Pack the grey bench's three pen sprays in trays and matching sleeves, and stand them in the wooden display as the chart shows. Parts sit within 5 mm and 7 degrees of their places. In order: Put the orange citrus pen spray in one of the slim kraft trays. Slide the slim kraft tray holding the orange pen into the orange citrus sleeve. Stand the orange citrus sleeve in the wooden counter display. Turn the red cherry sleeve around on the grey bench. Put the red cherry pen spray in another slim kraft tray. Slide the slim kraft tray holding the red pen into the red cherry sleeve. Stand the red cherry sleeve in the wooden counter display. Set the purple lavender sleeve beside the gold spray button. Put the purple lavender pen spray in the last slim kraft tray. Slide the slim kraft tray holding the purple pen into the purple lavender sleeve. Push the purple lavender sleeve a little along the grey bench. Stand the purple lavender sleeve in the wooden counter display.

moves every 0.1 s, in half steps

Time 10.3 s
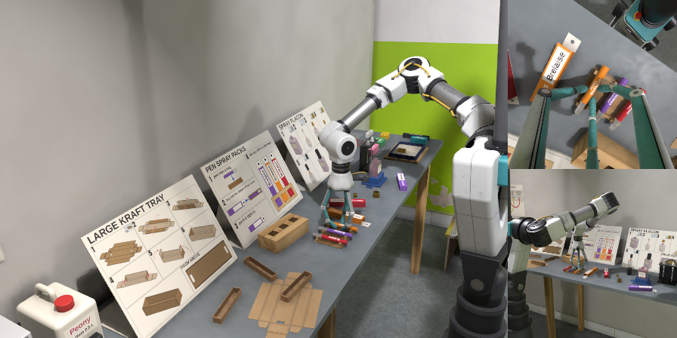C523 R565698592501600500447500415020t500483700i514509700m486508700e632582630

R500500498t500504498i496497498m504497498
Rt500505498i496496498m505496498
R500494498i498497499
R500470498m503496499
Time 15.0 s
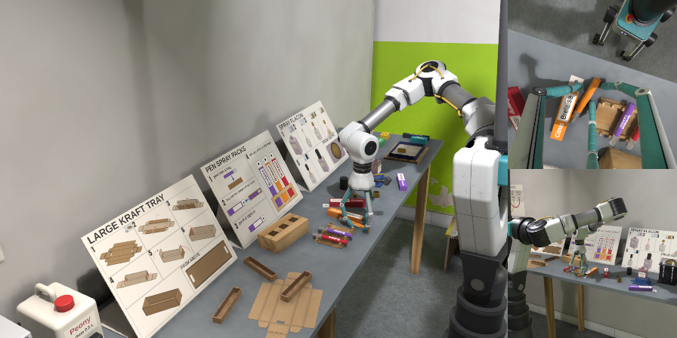C523 R583701594500600500429500429040t500474699i523513699m477513700e648587637

hold
hold
R500500496
hold
hold
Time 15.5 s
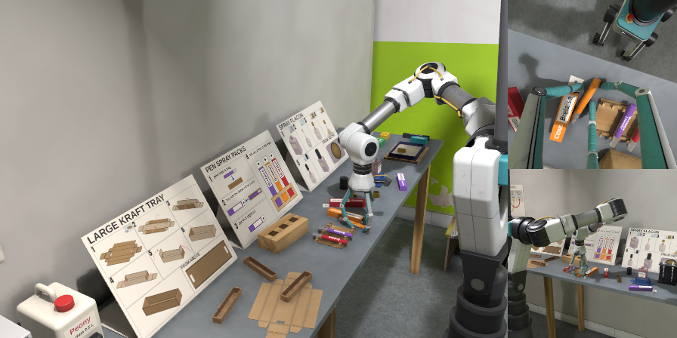C523 R583701594500600500429500429040t500474699i523513699m477513700e648588638

Rt500505500i496497500m505497500
Rt500511500i491494500m510494500
Rt500512500i490494500
Rt500504499i494497499m506497498
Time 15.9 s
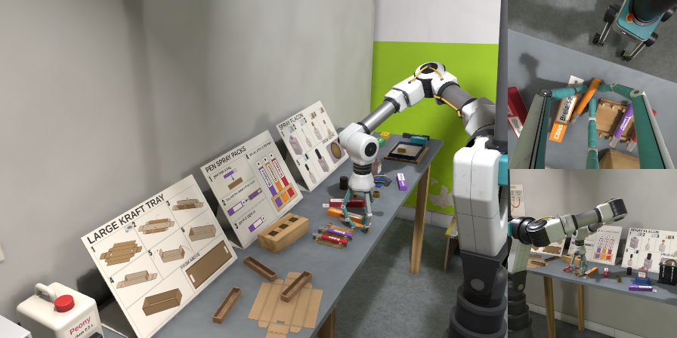C523 R583701594500600500429500429021t500483700i515509700m485508700e648588638

Rt500503499i495497498m506497498
Rt500505498i495496498m507496498
R500484498
R500460498t500505499m503497499
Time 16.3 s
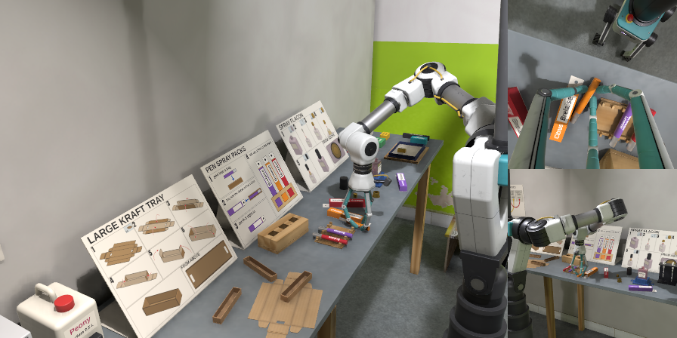C523 R583700594500600500429500429015t500483699i511507698m490507698e648588638

R500442498
R500434498m500497499
R500446496m500496500
hold
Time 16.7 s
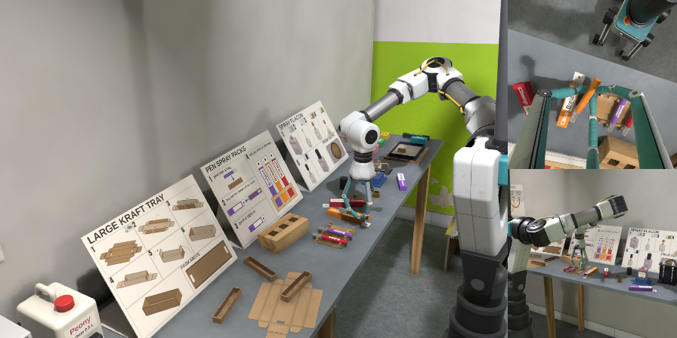C523 R583690594500600500429500429016t500483699i511507698m490507699e652583637

Rm502497499
hold
R498496498
hold
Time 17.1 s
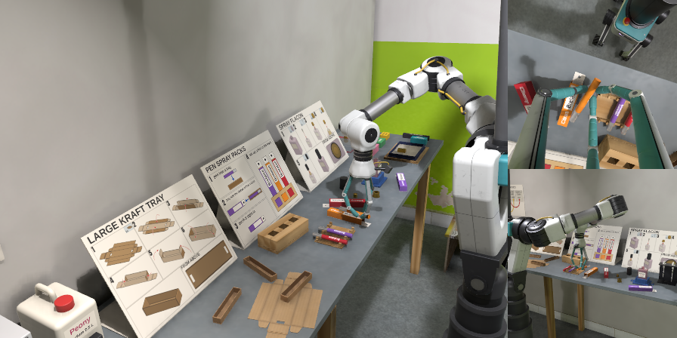C523 R583690594500600500429500429015t500483699i511507698m490507698e652583637

hold
hold
B501507500
B502519500
R497498494 B503533500
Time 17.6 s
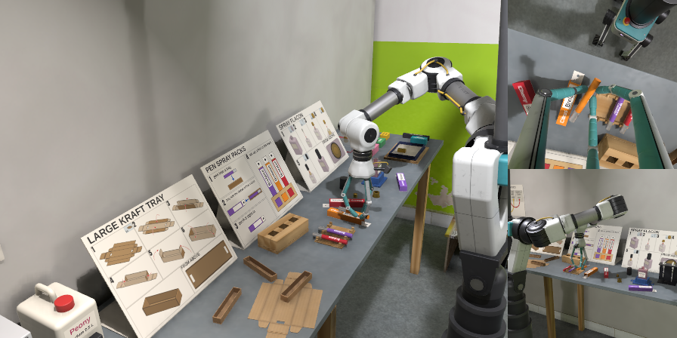C523 R581690593500600499429499429015t500483699i511507698m490507698e649583635

B504545500
B504554500
B505559501
R500498496502500500500 B505560501
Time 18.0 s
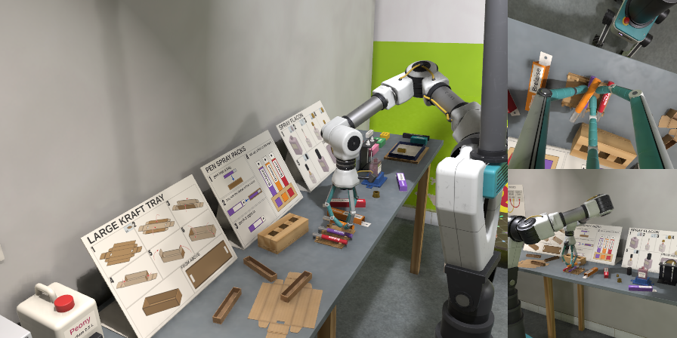C523 R564689575500600500429500429015t500483699i511507698m490507698e631582618

R502498500 B505558500
B505554500
B505548501
B504539501
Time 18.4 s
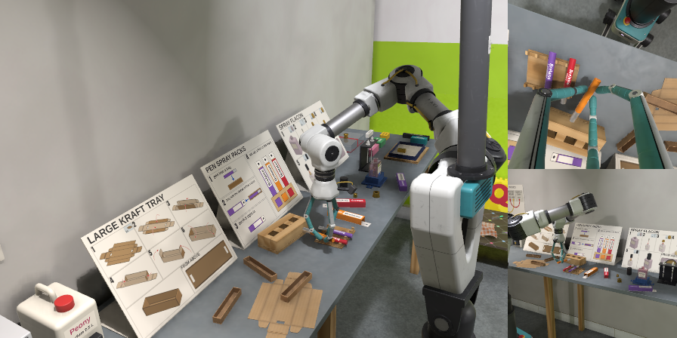C523 R546689558500600501429501429015t500483699i511507698m490507698e615583602

B502527500
B501514500
hold
hold
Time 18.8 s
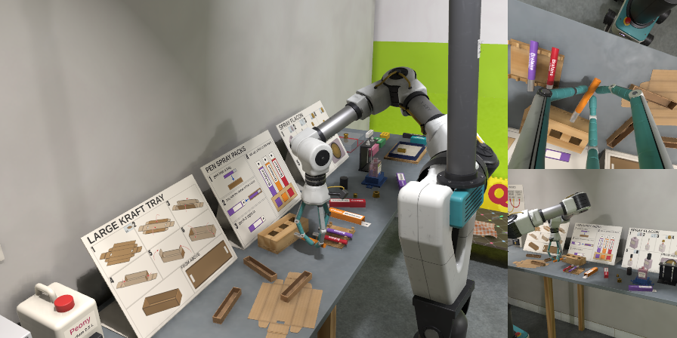C523 R540689553500600501429501429015t500483699i511507698m490507698e611583597

hold
hold
hold
R495496490 B500500500
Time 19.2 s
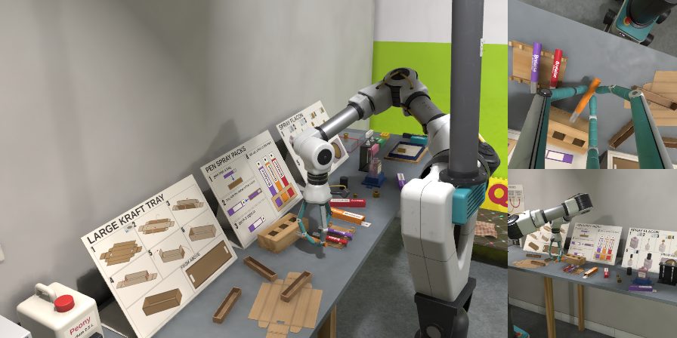C523 R541690554500600500429500429015t500483699i511507698m490507698e611583597

R482486476500502500500
R467476459500504500500
R444470429500508500500
R420472405502510500500
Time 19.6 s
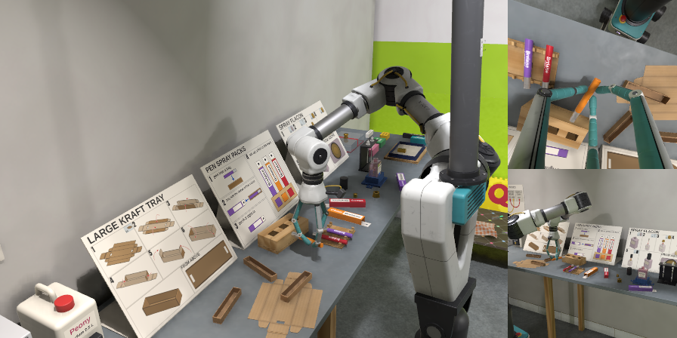C523 R536687548500600500428500431015t500483699i511507698m490507698e603581595

R391490411502510500500e370490449
R371508429500510500500e368506443
R360526450500508500500e376530445
R362532464498508502500e392542449
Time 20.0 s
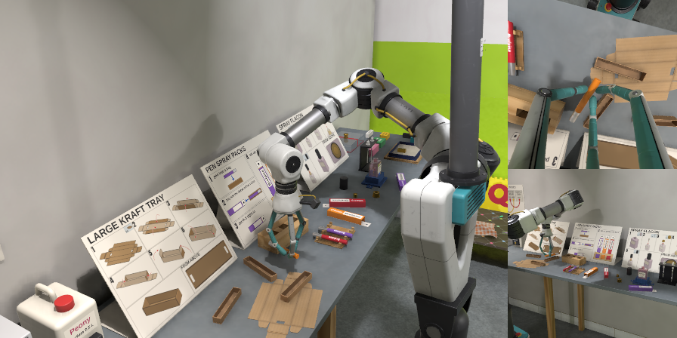C523 R518686536501600501424501435015t500483699i511507698m490507698e579581584

R386528474500506502500
R415520481500504504500
R453510488
hold
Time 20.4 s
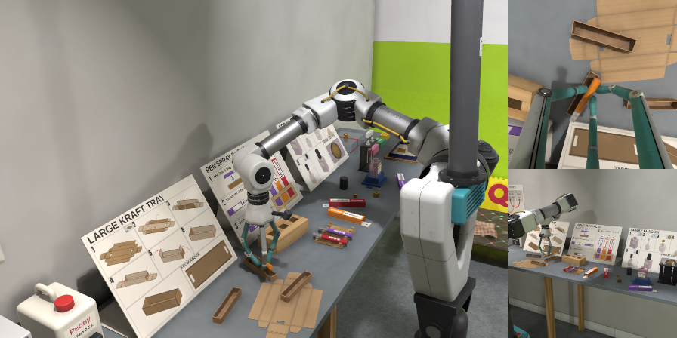C523 R498691531501600500422501438015t500483699i511507698m490507698e566586577

hold
R500498498
hold
hold
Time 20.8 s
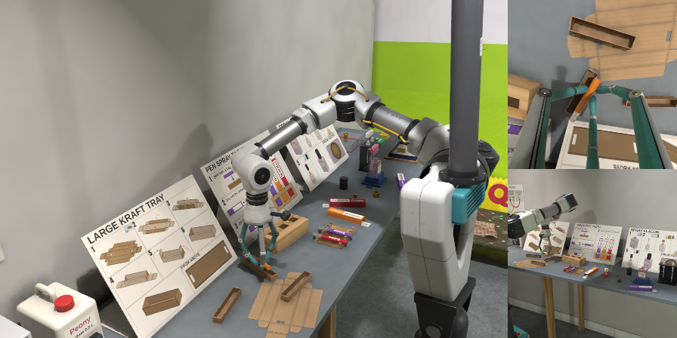C523 R497692531500600500422500438015t500483699i511507698m490507698e566586577

R500498498i499496500m502497499
R506502502502500500500
R513512507504500502500
R517520509506500504500
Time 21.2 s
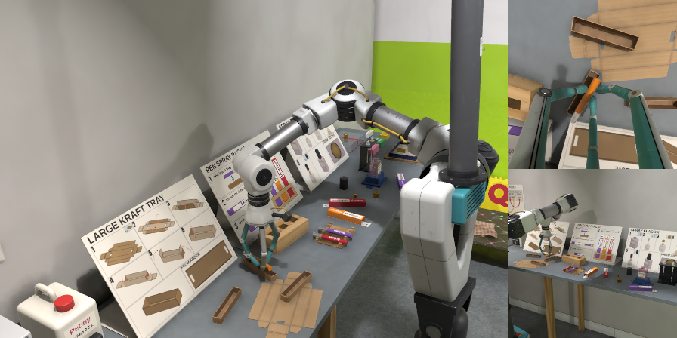C523 R499693532499600502422500438015t500483699i511507699m490507698e567586578

R513526507
R506520502
R502514498
hold
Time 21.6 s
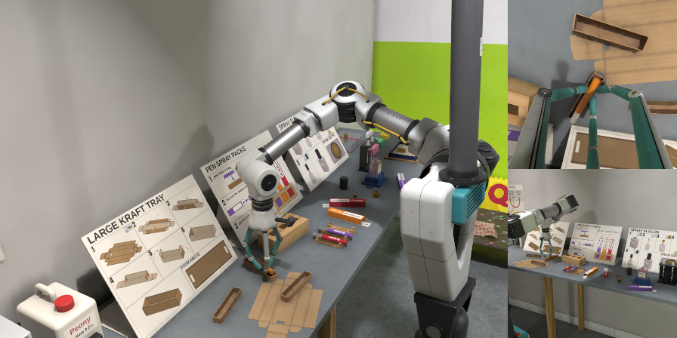C523 R500697533498600503422500438015t500483699i511507699m490507698e567587578

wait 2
R500498498
Rt500503499i499498499m501498499
R500500498t500501500i500499500m500499500
Rt500499500i501500500m499500500
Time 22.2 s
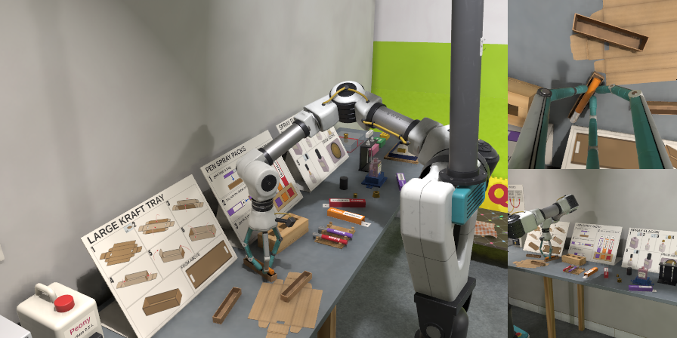C523 R500697533498600503422500438016t500482700i511507699m490507698e567587578

Rt500499500i501501500m499501500
R498498502t500498500i502501500m498501500
R480496522t500498500i503502500m497502500
R460496545498500498500t500495500i508504501m493504501
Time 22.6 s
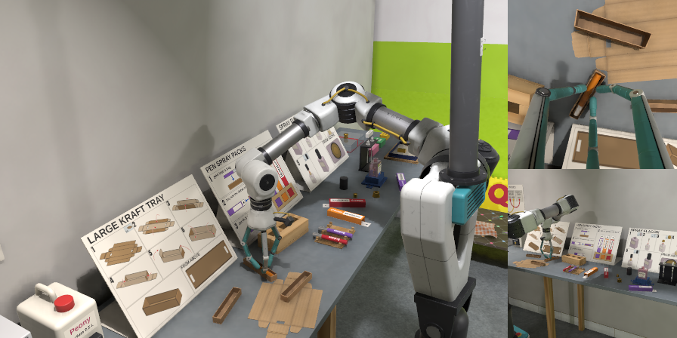C523 R498696535498600503422500437021t500480700i513508699m488509698e567588578

R449496558496500496500t500490500i513507501m488506501
R449496558494500496500t500489500i512507501m487506501
R467496539t500493500
Rm495502500
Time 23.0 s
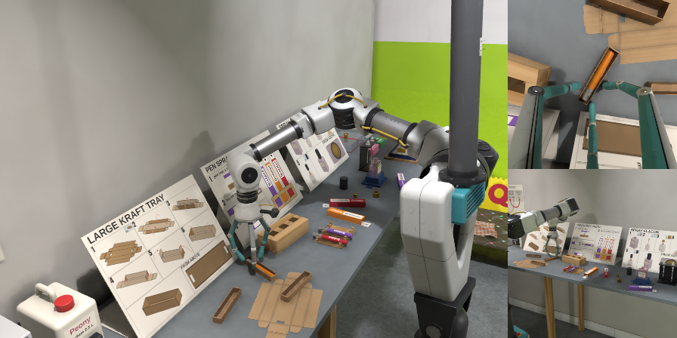C523 R491696544501600500422500438047t500469700i526515700m475515700e566592579

hold
Ri501500500
hold
R500500498t500503500i497498500m502498500
R500508496t500509500i492495500m507496500
R498518496t500502499i497498499m503498499
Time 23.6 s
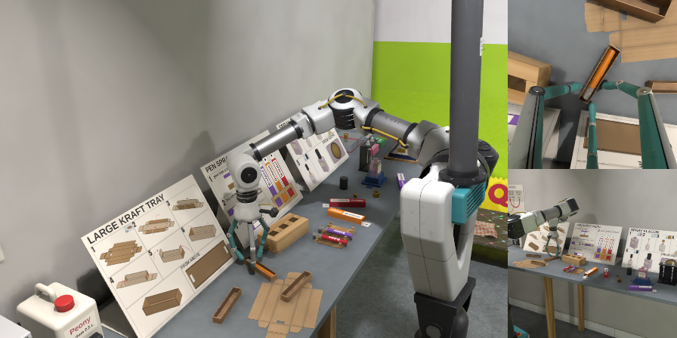C523 R490697545500600500422500438043t500472700i524514700m475514699e566593579

R498522496t500504499i495497499m506497499
R500518498t500503500i497498500m503499500
R500510498t500503501m503498501
Rt500503501m502498501
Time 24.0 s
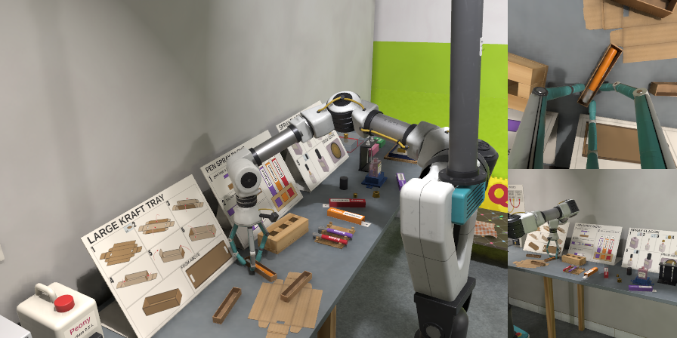C523 R490700545500600500422500438033t500476700i519511699m480512699e565595579

R500502498t500502499i497498499m503498499
Rt500503499
Rt500505498i495496498m505497498
Rm504497499
Rt500505499
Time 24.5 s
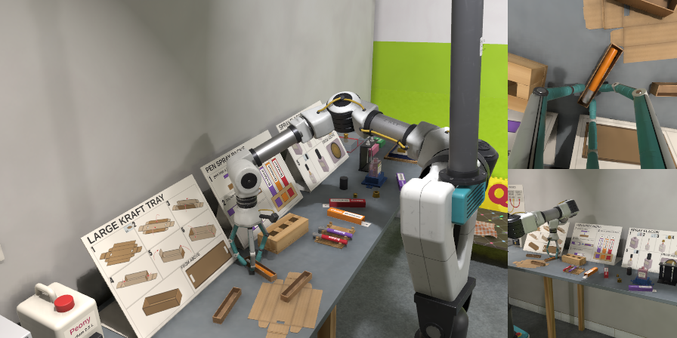C523 R490701545500600500422500438029t500477699i517510699m483511699e565595579

R500494496m502497500
R500472496
R506446499500496500500
R540428505500474500500
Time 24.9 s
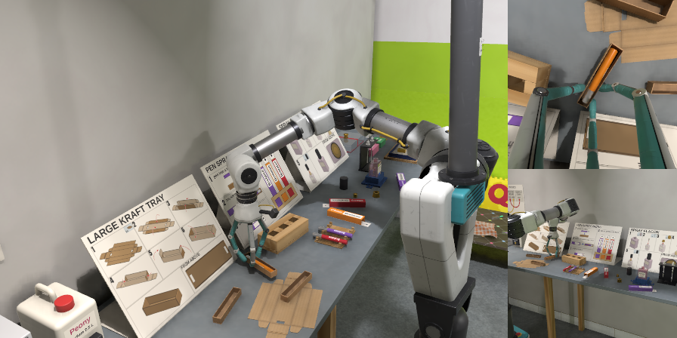C523 R490695545500600500423500436029t500477699i517510699m483511699e566593579

R579428515500448500500
R615446522500424500500
R636468527500408500500
R646482526500400500500i498496499m502496499
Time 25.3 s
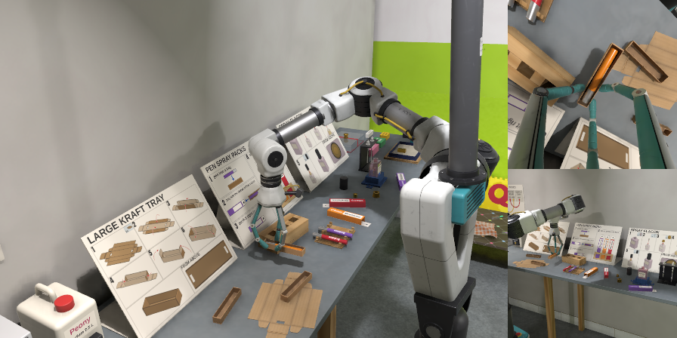C523 R510687549499600500460500408029t500477699i517510699m483511699e582587588

R648488528500398498500e632494553
R648488526500398498500
R646490526500398498500
R646490526500400498500
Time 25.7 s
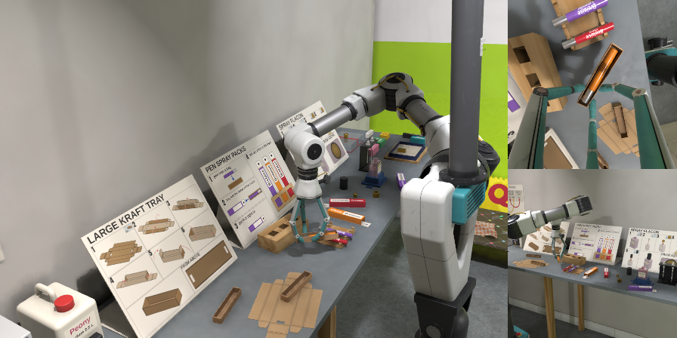C523 R533685554499600500514500401029t500477699i517510699m483510699e607586597

R644492530500400498500
R638494534500398498500
R631498537500398496500e655532499
R623504542500398498500e656540487
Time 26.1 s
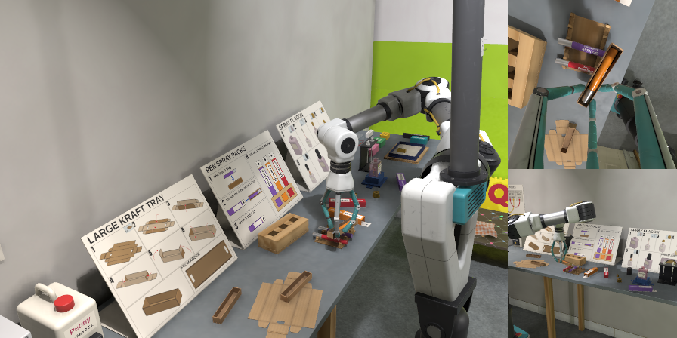C523 R561685562499600499574500433029t500477699i517510699m483510699e636592600

R617508546500398498500e656548477
R612512550500398498500e655558467
R610514549500398498500e648564454
R610514551500398498500e645568444
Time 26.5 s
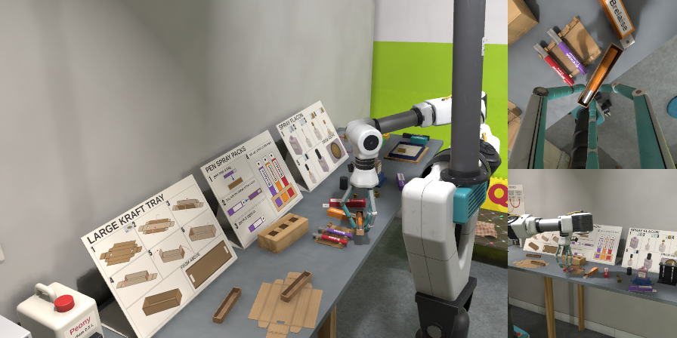C523 R581687571500600498599500488029t500477699i517510699m483510699e663601595

R610512551500396500500i498496500m501497500
R610512551500398500500
R606512547500400500500
R591510542502416498500e593564421
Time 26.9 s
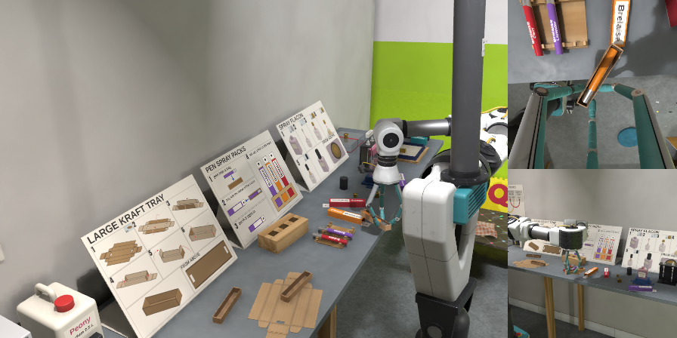C523 R600690580500600498588501547029t500477699i517510699m483510700e687613582

R570508530502434498500i496497498m504498498
R541504517502460498500
R518500505500480498500
Ri498497499m501497499
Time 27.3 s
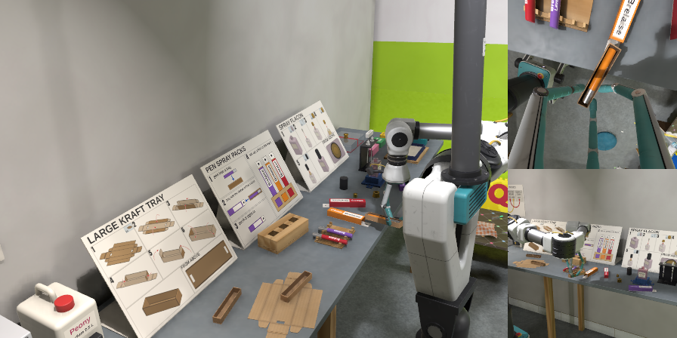C523 R608691584501600498574500567027t500477699i515510698m485511698e695620574

hold
Ri499497500m500496500
R500500498502502500500
R498516502506504504500
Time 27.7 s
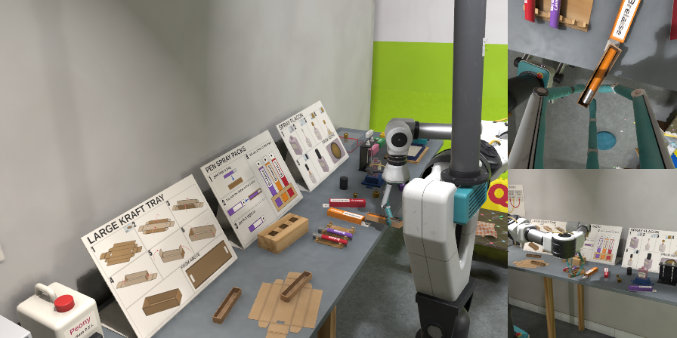C523 R608691584501600499575500567027t500477699i516510699m484510699e695619574

R498532504507504509500
R498542504507504509500
R496540504
R489528507
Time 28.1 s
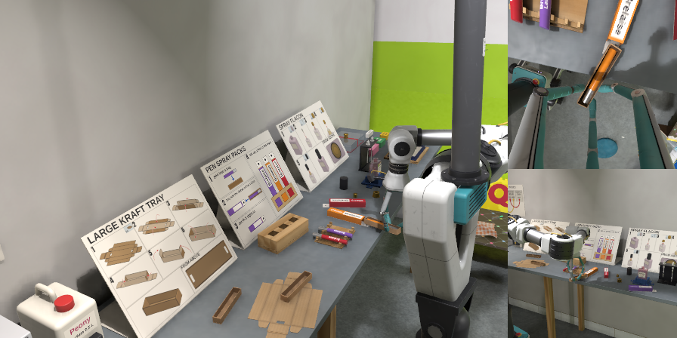C523 R607698585497600502576501565027t500477699i516510699m484510699e697621572

R485514509
R486502505
R486498497500498502500
R490496503500490502500
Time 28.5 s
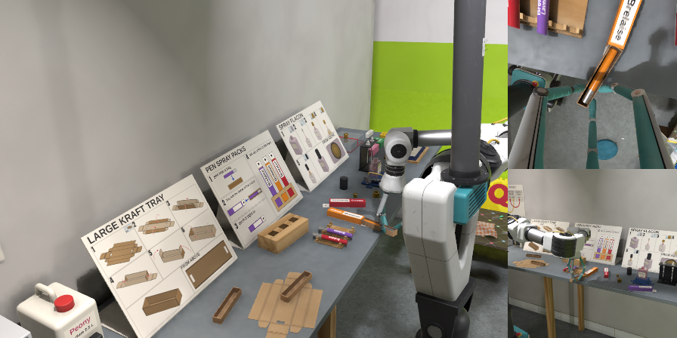C523 R604699586497600503576501565027t500477699i515510699m484510699e695619574

R493496517500480500500i500496500m500497500
R489498533502474500500
R482498545502472502500
R470500546502476502500i497497499m503498499
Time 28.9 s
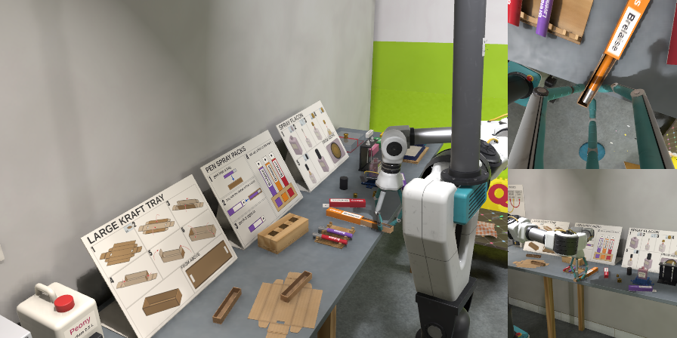C523 R602699593495600502565501576028t500477699i516510699m484510699e693618576

R458500545502486502500
R450500542504494502500
R451498536
R466498523502498502500i498497499m501496499
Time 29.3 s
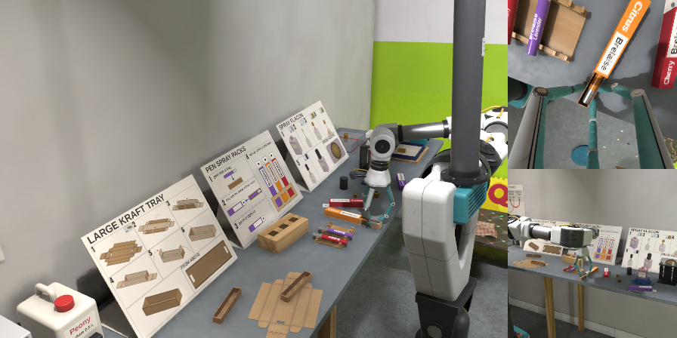C523 R594700599495600503561501579027t500477699i515510699m485511699e685613583

hold
hold
R500496498
hold
Rt500503499i499498499m501498499
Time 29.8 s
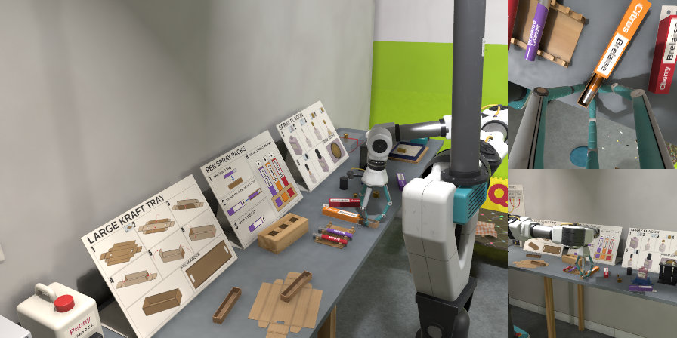C523 R592700601494600503561501579027t500477699i515510699m484510699e683612585

Rt500501500i500499500m500499500
R502498496500500498500t500499500i501500500m499500500
R504498498497498494500t500499500i501501500m499501500
R506498499493496487500t500498500i502501500m498501500
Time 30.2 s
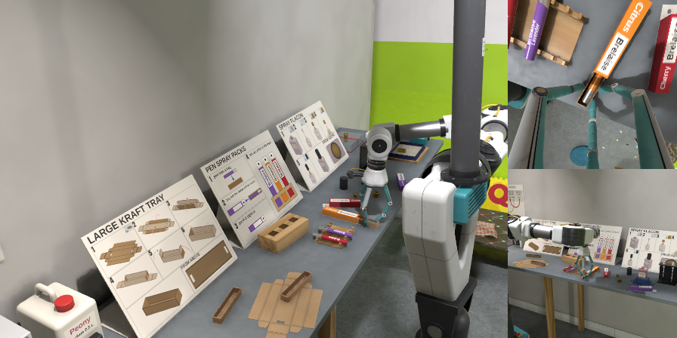C523 R593700601495600503560501580029t500475699i515511699m483511699e683612585

R513498491493500489500t500498500i503501500m497501500
R519498484496508496500t500495500i507503500m493503500
R520498480502532504500t500494500i509504500m492504500
R514496481503556510500t500497500
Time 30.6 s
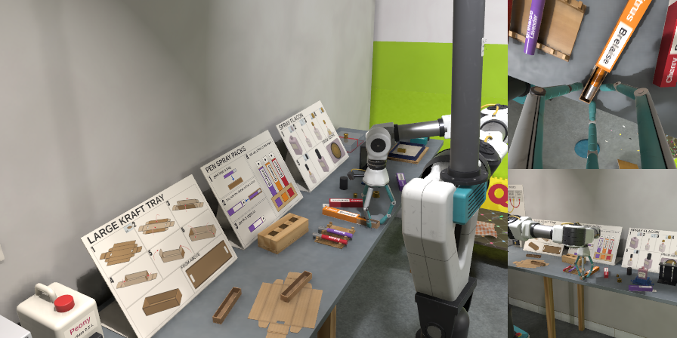C523 R596700599499600500565501576042t500470700i522514699m477514699e683612585

R501498486505572514500
R493498489507574515500
R486498499505552508500
R479496506504526504500
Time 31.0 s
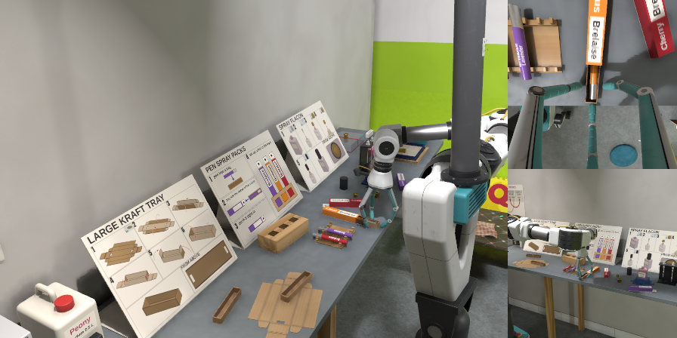C523 R595700598492600505590505544047t500470700i526515699m474515699e687614581

R477496514
R477496516
R477496514
R475496514
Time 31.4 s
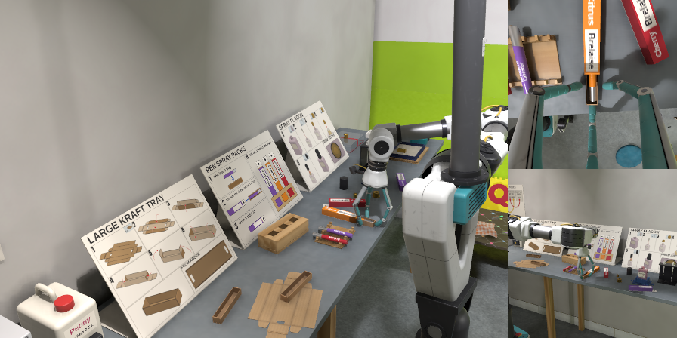C523 R591700601492599506591505541048t500470700i526516699m474515699e683612584

R475496514
R475496514
R477496516
R477496516
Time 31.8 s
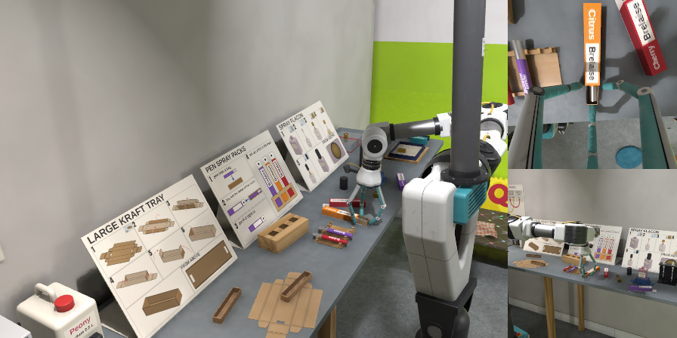C523 R587700604492599506591505541048t500470700i526516699m474515699e679610588

R477496516
R475496514
R475496514
R477496514
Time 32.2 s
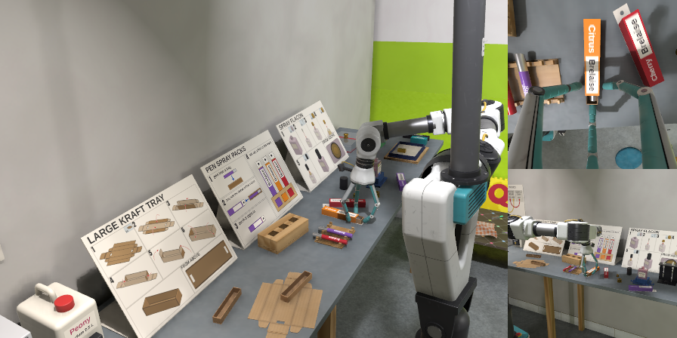C523 R582699607492599506591505541048t500470700i526516699m474515699e674609590

R477496514e477488514
R477496514e477486512
R475496514
R477496516
